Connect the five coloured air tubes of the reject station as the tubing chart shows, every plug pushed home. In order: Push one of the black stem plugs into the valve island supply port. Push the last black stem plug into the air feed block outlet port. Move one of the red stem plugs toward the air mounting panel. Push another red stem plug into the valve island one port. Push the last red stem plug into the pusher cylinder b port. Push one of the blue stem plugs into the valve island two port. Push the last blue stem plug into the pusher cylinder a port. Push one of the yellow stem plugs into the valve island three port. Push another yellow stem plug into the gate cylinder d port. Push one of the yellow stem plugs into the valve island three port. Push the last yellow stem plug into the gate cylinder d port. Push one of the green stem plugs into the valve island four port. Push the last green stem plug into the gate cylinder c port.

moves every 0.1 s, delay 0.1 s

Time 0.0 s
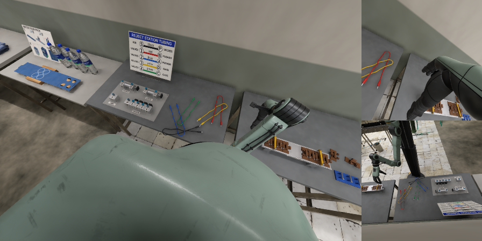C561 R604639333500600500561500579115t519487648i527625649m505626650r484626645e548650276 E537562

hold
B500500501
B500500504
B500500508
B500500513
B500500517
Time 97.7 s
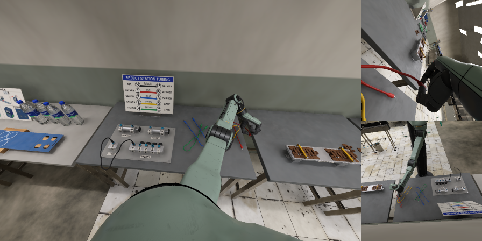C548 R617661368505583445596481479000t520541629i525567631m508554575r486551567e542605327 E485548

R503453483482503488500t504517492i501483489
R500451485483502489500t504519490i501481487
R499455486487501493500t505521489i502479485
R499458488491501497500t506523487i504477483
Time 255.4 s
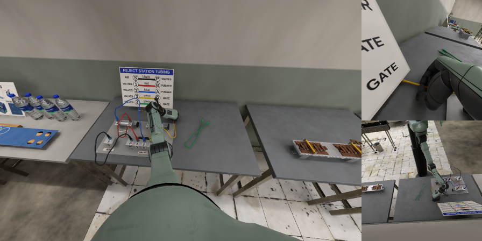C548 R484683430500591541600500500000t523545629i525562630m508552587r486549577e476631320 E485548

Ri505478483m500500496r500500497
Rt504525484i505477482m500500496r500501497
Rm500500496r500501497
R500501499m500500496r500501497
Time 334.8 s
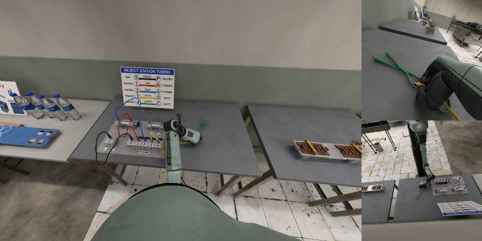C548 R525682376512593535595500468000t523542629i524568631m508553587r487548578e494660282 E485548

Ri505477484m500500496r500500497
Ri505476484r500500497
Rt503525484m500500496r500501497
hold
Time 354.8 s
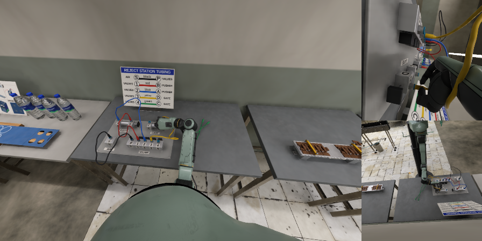C548 R464662399460546579409486462005t518537631i524567633m508555575r487552567e503658286 E485548

R476498471492490496500t505496495i499509499m500499507r500497509
R479491474492490495500t503499498m500500507r500498508
R490479481493492495500t501503499m500500507
R500469489495494497500t500505500i500500499m500499506r500500503
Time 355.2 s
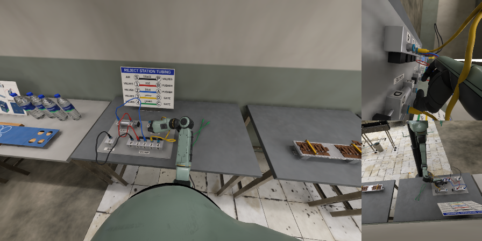C548 R456660388454557568413487452017t522529628i523578631m508553583r487548576e501658286 E485548

R505464495497496499500t500504500
R507463499498498499500
R508463500m500500501
R508465500499499500500
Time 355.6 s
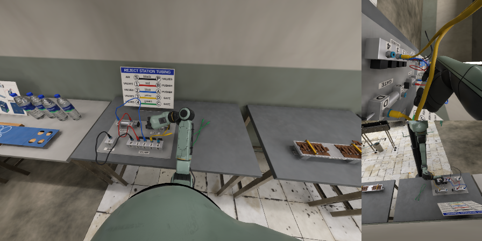C548 R457646384452562563416488447011t522535628i523578630m508552589r487548579e502654294 E485548

R507470501
R506477501
R503487500
hold
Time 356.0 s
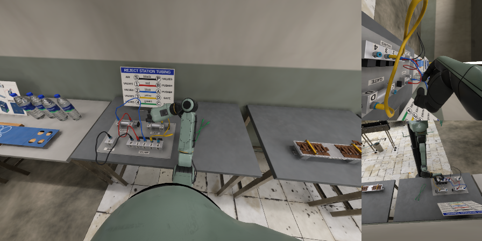C548 R460632384452562562416487447011t522535628i523578630m508552589r487548579e504650301 E485548

hold
hold
hold
hold
R502498502495503499500t500496500i500504500
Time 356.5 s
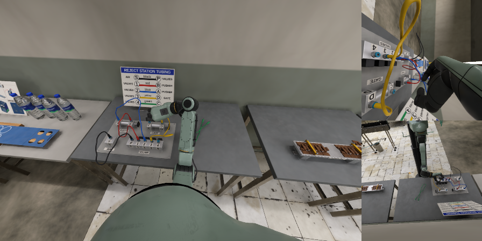C548 R460631384451562562416487447011t522535628i523578630m508552589r487548579e504649302 E485548

R505496504489507498500t500493500i499507500
R508494506483511498500t500489502i499510500
R509492507479514498500t499489503i498510503
R510491507478517498500t497489509i497510508
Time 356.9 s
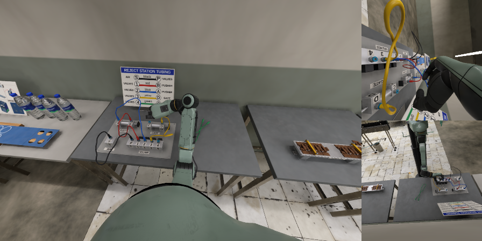C548 R463630385459572555411481458021t522528629i523584630m508552590r487548579e505647305 E485548

R511491508478519498500t496490513i498509512
R513493509478520498500t498492514i499507515
R514495511479521498500t502494510
R515497512480522499500i500504506
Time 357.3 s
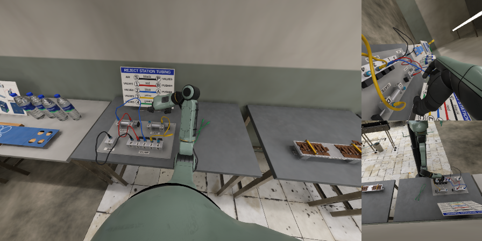C548 R469627388474589536403475492042t519515643i520598644m508552590r487548579e505641313 E485548

R516499512481522499500t502499502
R517500512482522499500
R517500513483523499500t500498501
R518502514484525500500t499498501
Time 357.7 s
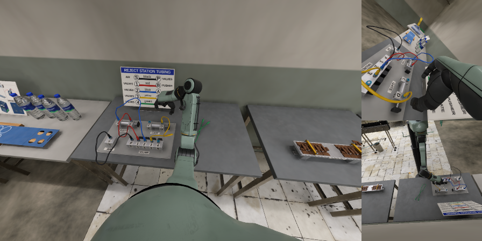C548 R476627393484598514407480532046t521512648i520602650m508552590r487548579e507636318 E485548

R519502514485525500500t498499500
R520503514485525500500
R520503514485525500500
R520503513486526500500
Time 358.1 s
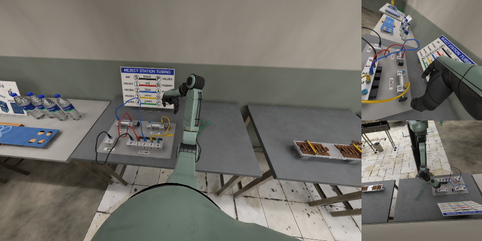C548 R485628398485599495427493568048t520511649i520602650m508552590r487548579e509632321 E485548

R521504513487526500500
R522504513488526499500
R523505513489527499500
R522506513489527500500
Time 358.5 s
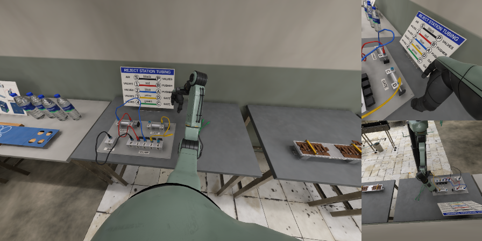C548 R494630403479596480460510591048t520511648i520602650m508552590r487548579e511628324 E485548

R522506512489527500500
R521507511490527500500
R520508511490528499500
R520509510491528499500
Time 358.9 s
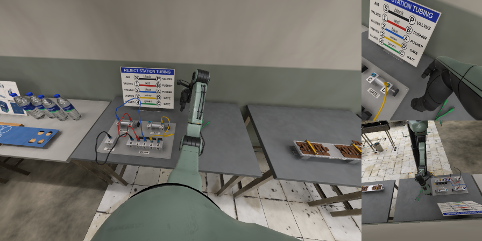C548 R503633409468591475500527596048t520511648i520602650m508552590r487548579e513625326 E485548

R519510509491527499500
R519512508491528499500
R518512508492528498500
R517513507493528497500
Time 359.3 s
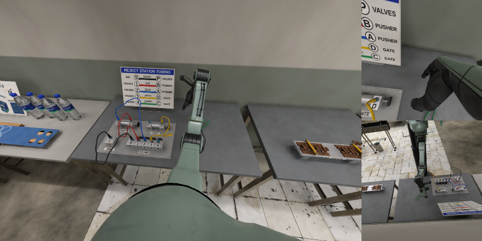C548 R512637413457588477540541582048t520511648i520602650m508552590r487548579e514622328 E485548

R516515506493528497500
R516516504493528497500
R515517504493528496500
R514518503494528495500
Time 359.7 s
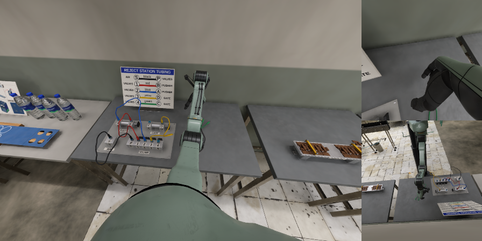C548 R519643416452587487572547552048t520510648i520602650m508552590r487548579e513620329 E485548

R514518501495528494500
R514519499495529493500
R513520498496528492500
R511521497496528491500
